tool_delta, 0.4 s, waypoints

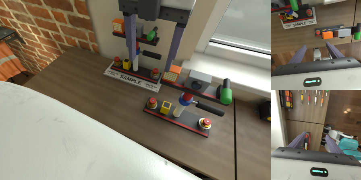R 342 227 62, -1 100 0, -43 0 -90, 90. L 38 220 257, 1 100 1, 91 -1 -42, 90. Base. Head 28 54. Camera 514, 0 81 59, 100 0 0

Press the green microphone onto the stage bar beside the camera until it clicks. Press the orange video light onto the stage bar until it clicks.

R500500500500500500500 L481398514501499500500 B500500500
